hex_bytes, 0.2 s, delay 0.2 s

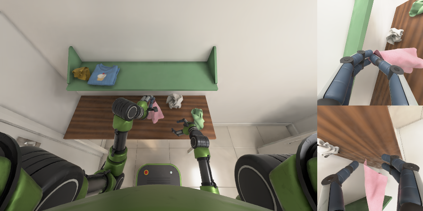R 125 793 315, -58 71 41, -50 9 -86, 52, tips 0 -35 145, 12 34 147, -12 34 147. L -41 552 379, 34 43 83, 16 85 -50, 0, tips 0 7 146, 12 -2 147, -12 -4 147. Base. Camera 1721, 0 85 52, 100 0 0

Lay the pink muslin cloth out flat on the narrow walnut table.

8008008008008008009528008008008008008008008008008057FF7FF7C47ED645FFF800800800800800800800800800800800800
